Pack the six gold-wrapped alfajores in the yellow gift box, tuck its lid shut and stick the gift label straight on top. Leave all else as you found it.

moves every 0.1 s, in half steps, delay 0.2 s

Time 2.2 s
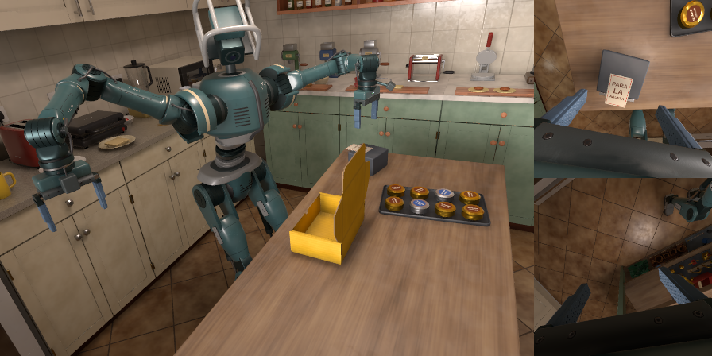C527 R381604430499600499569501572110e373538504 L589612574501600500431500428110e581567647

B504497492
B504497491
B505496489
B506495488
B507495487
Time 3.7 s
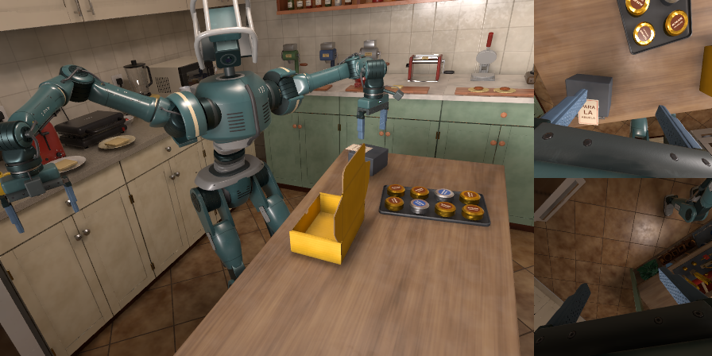C527 R361604431499600500578501562110e364538505 L587612544501600500421500438110e589567619

B508493481
B509493482
B509493482
B508494483
B507494484
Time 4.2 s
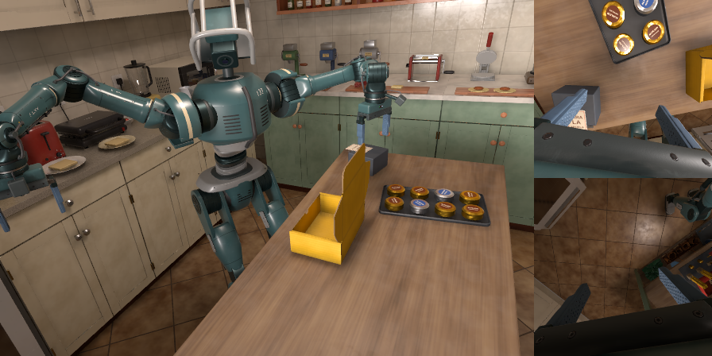C527 R351604432499600500582501557110e359538506 L585612530501600500418500443110e591567605

B507494486
B507495486
B506495487
B505496488
B505496490
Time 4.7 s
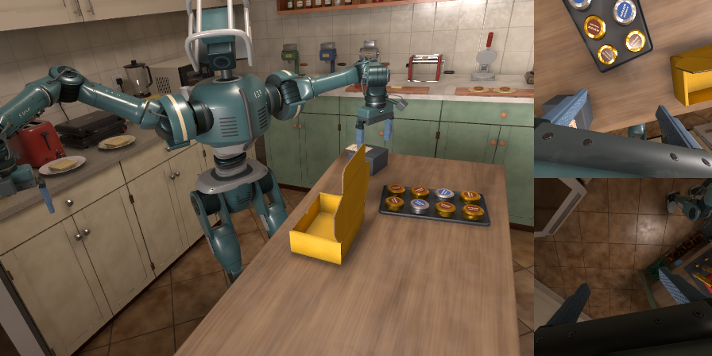C527 R343605434499600500585501552110e355538507 L582612518501600500414501448110e593567593

B505497491
B504497492
B503497494
B502498495
hold
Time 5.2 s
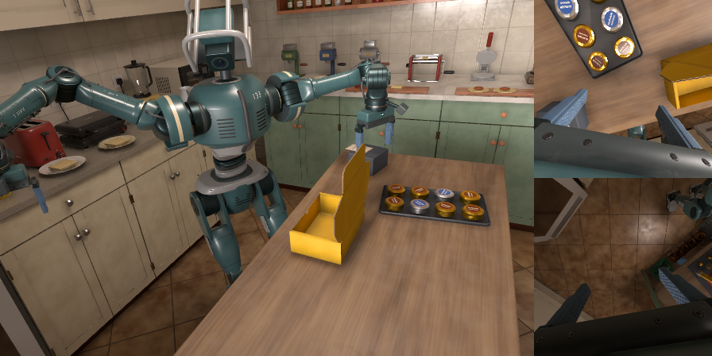C527 R339604435499600500587501549110e353538507 L580612511501600500413500451110e594567585

hold
hold
hold
hold
hold
hold
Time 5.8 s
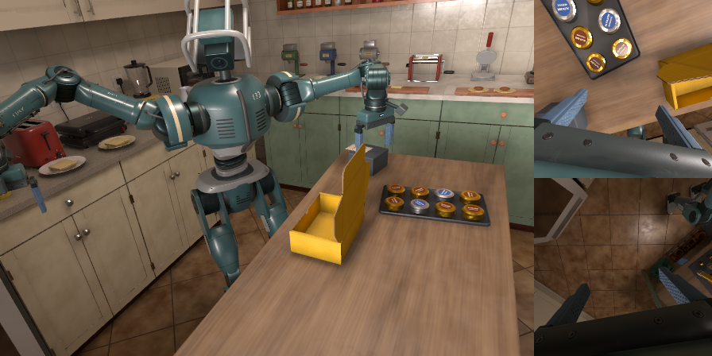C527 R338604435499600500587501549110e352538508 L580612510501600499412500452110e594567583

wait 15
R501502499500502497500
R503502497498502493500
R504504496498502490500e489518503
R508508494496502486500
R516514491495496482500
R529520480493486478500e480540495
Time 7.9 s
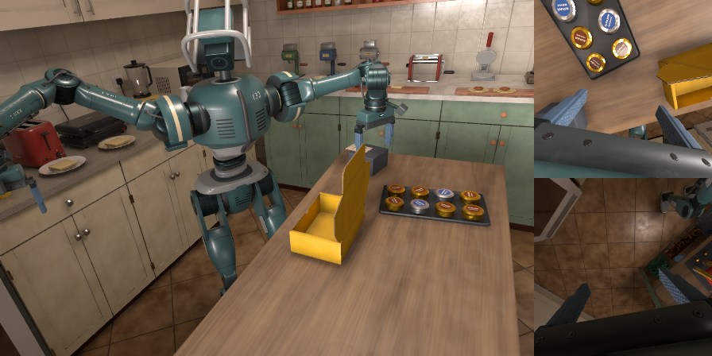C527 R338605435504600499588497547110e351540508 L580612510501600499412500452110e594567583

R546526469487474472500
R560532460484464470500
R570530455480458469500
R577524453476454467500
R588520450471450466500
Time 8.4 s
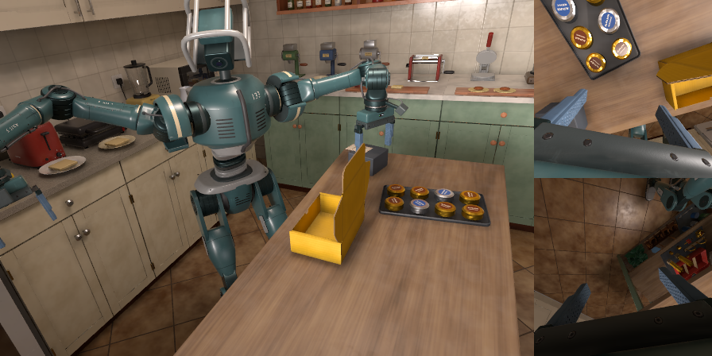C527 R349611427528596492574483565110e346550506 L580612510501600499412500452110e594567583

R596512447467448465500
R609504444461446465500
R617494444455444463500
R622484445451442464500
R623478449447442466500
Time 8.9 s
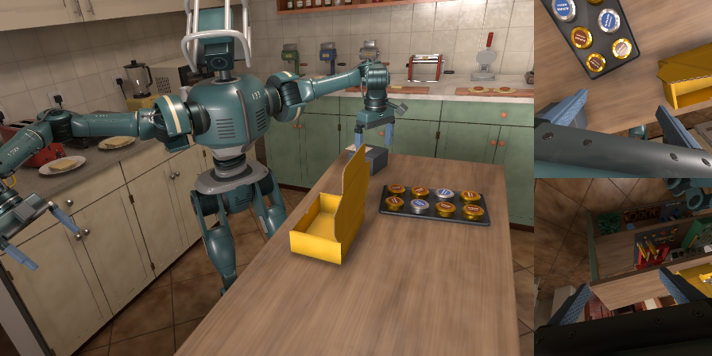C527 R374615414561579488530491595110e345565496 L580612510501600499412500452110e594567583

R624476458444444466500
R617478468445444472500
R611484478442442478500
R606490487441440482500e542532438 Le499500501
R600496496441440485500e543520440
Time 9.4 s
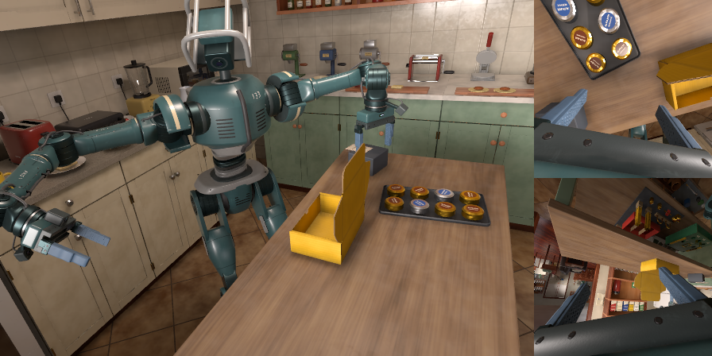C527 R406609402585553496482536592110e350578481 L580612510501600499412500452110e594567583

R599492500438438485500e548508444
R597492506437436486500e554504443
R595486507435436485500e558496444
R593482510437438484500e559490449
R591476515435438482500e560480451
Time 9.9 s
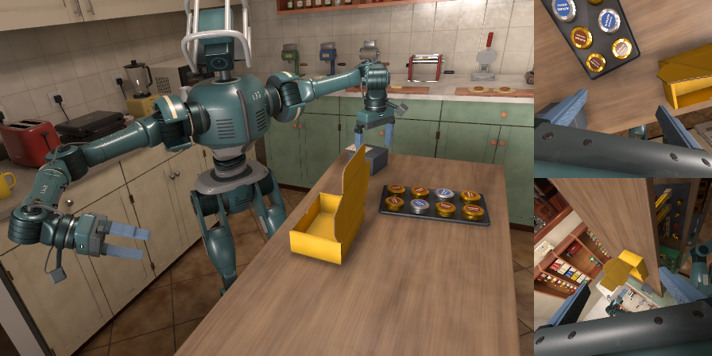C527 R432608402587545519451578539110e363583465 L580612510501600500412501452110e594567583

R587472516434438481500e560476457
R583466518434436481500e564468461 Le499496499
R575466519437438481500e563460468
R571462520439438481500e566458471
R565458523439438481500e563452478
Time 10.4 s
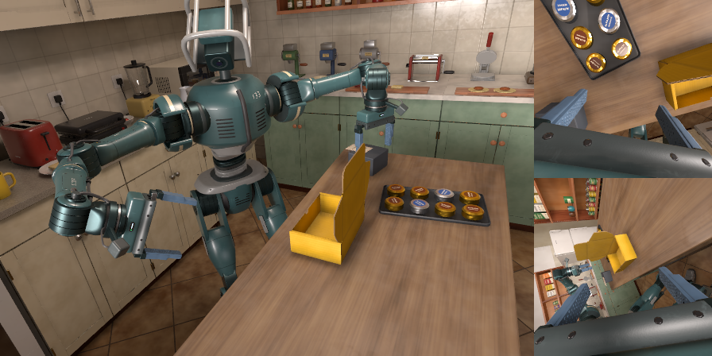C527 R455601406577550539464585462110e379578452 L580612510501600500412501452110e594567583

R561458522441440482500e561450482
R554456521444442482500e557452487
R548456521448442483500e558448493
R542456522451442486500e557446500
R538456521454446488500e553446504
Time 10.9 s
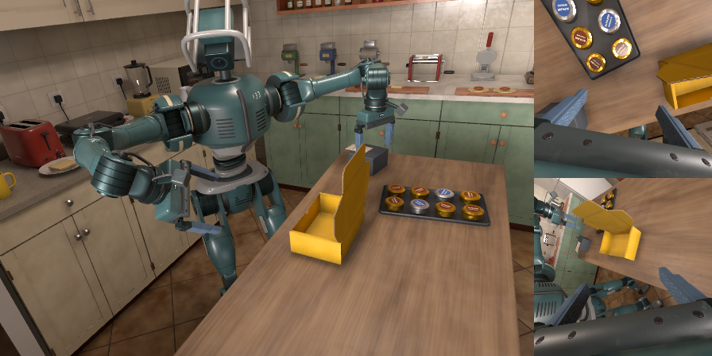C527 R470590411561562548511554416110e395565447 L580612510501600499412500452110e594566583

R532458518457450488500e546450509
R528460517460452488500e542452510
R522460517465454491500e539454513
R521462516468456493500e539456516
R518464516470460495500e533460517
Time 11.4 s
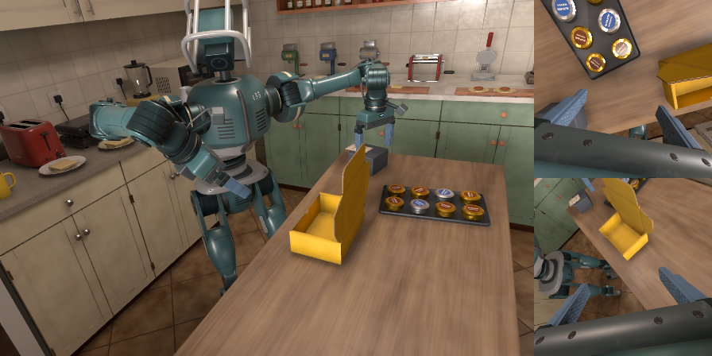C527 R479579416546576546556516419110e408552448 L580612510501600500412500452110e594567583

R516468515473464494500e528464517
R512470511477468496500e525468517
R509472511480472498500e524472516
R508476509483478498500e516478512
R506480508486482498500e512482511
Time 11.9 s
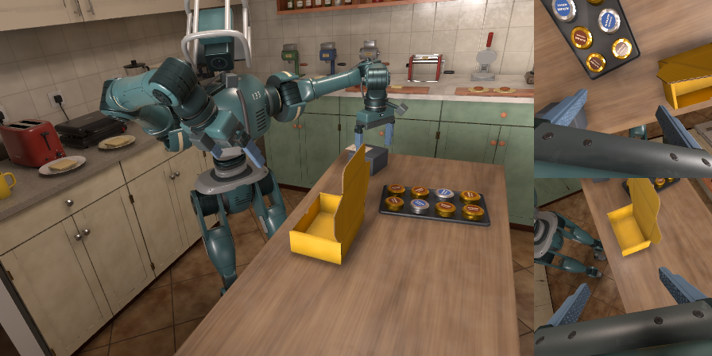C527 R483570419534585540580496440110e417542452 L580612510501600499412500452110e594567583

R503486505490486499500e510486509
R503490503494490500500e510490507
R503494503497494500500e507494504
hold
hold
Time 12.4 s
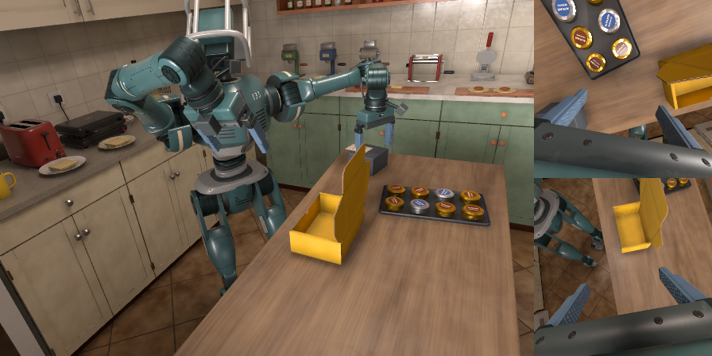C527 R485565421530589536588490453110e421537455 L580612510501600499412500452110e594566583

hold
R533516514500500500477 L479518505488494492476
R567532530500500500461 L464534508475488483462
R586542542 L484536509468486479500
R586538539499500499465 L524526506468488482470
R583540537e547506504 L570516503474490484500
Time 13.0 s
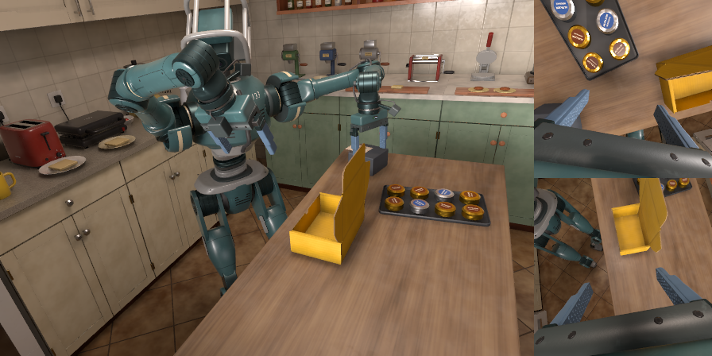C527 R491569424529589536588490453097e423538455 L576615511507599491415501448099e593569587

R583540537500500500481e553506507 L602510497478490486500
R584540538e556512507 L614514484482492490500
R577536534e553514507 L609520469485494492500
R549524520e536510508 L599530452490496493500
Re513504504 L590538438
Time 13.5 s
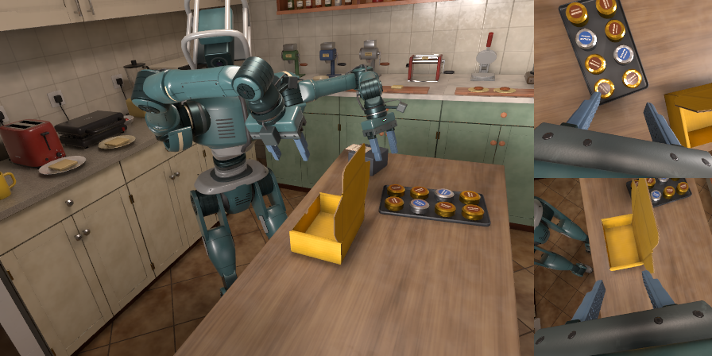C527 R513579434529589536588490454060e436540456 L594620510522593470420500440069e591575600

L580544429497500497500
L572546422
L569550423
L569550423
L557556433
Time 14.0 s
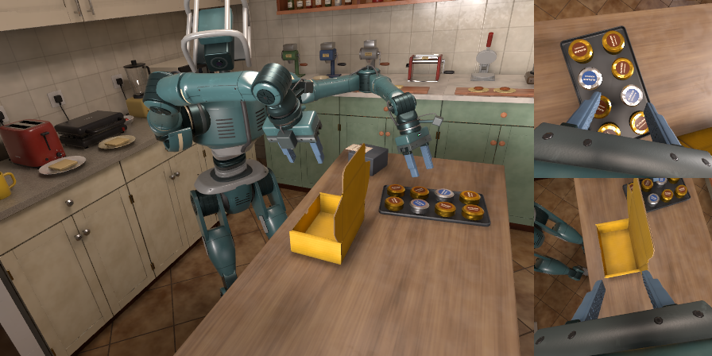C527 R520582436529589536588490453060e441541457 L617630495526591467421500439069e594574587

L542558447
L524540470
hold
hold
hold
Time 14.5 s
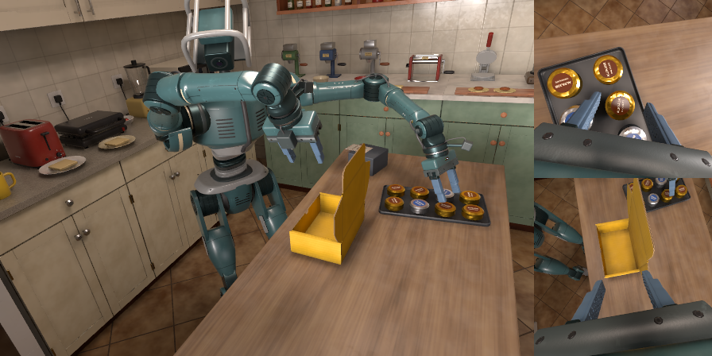C527 R520582436529589536588490453060e441541457 L631644481526591467421500439069e595578569

hold
hold
L496524504
L492548509500498500496
L495554509
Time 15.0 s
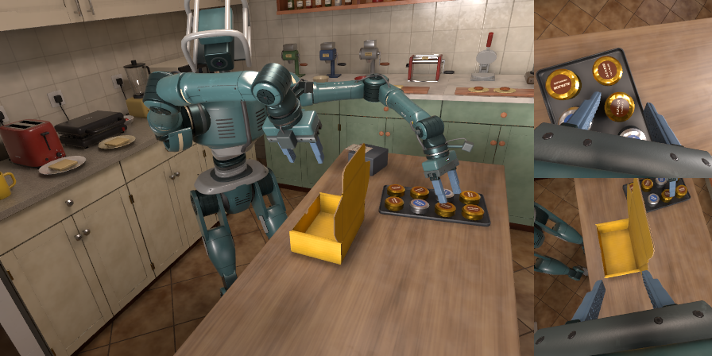C527 R520582436529589536588490453060e441541457 L630644481526591466421500439069e595578569

L497540503500500500497
L500528500
L500520500500500500497
hold
L499502499500500500497
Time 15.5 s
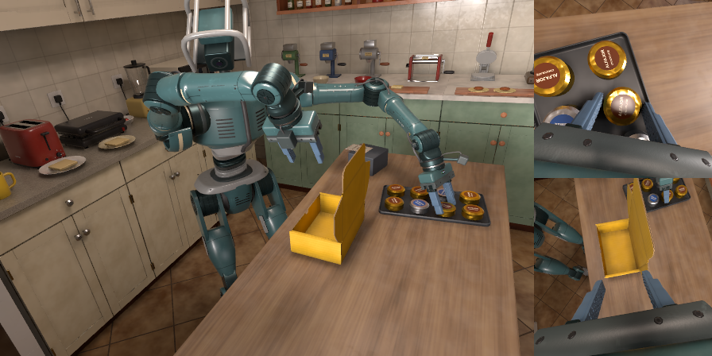C527 R520582436529589536588490453060e441541457 L629655482526591467421500439060e595581568

hold
L500500500500500500497
hold
L500500500500500500497
L499494501
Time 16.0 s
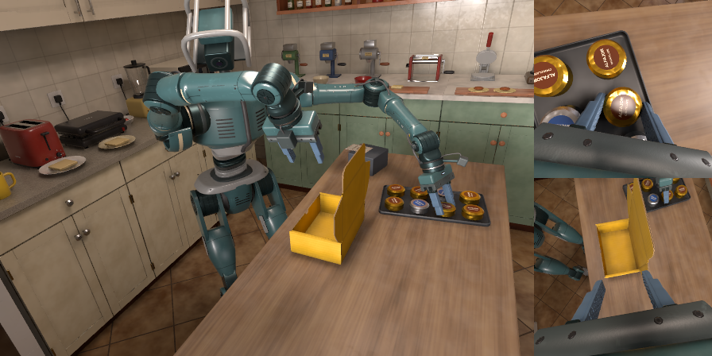C527 R520582436529589536588490453060e441541457 L629655482526591467421500439056e595582568

L495468503500500500497
L486438509
L462434522
L437448535e500474551
L417466544500502500500
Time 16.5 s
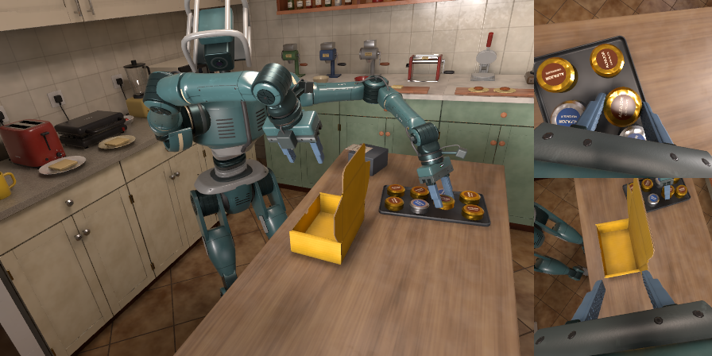C527 R520582436529589536588490453060e441541457 L627647483526591467421500439055e595579571

L411476549
L408484552
L406482550501500501500
L405484552
L408484552
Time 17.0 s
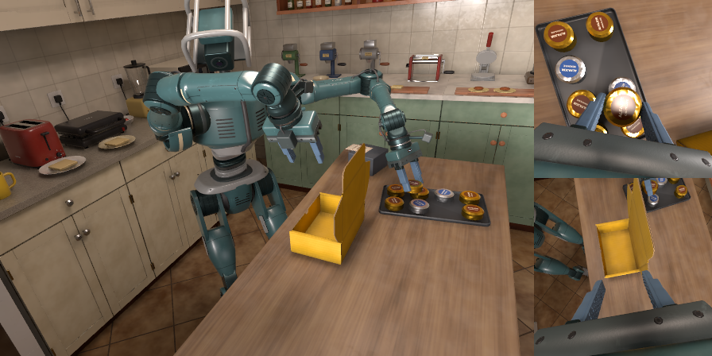C527 R520582436529589536588490453060e441541457 L605639495526590466421500439055e594576586

L408484552501502501500
L408482546
L403484534
L400484515
R500500500 L407488481501502499500e516480423
